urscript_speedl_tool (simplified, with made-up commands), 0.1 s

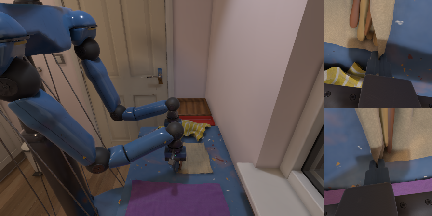R 35 652 573, 0 100 0, 100 0 -6, 2. L 37 639 784, 0 100 0, -100 0 5, 2. Base. Camera 1504, -2 48 87, 100 5 0

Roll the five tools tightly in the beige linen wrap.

right: speedl(in_tool([-0.004, 0.016, -0.013, 0.00, 0.00, 0.00]), a=5)
right: rq_move(246)
left: speedl(in_tool([0.001, -0.028, -0.017, 0.00, 0.00, 0.00]), a=5)
left: rq_move(245)
set_base([0.000, 0.000, 0.00])
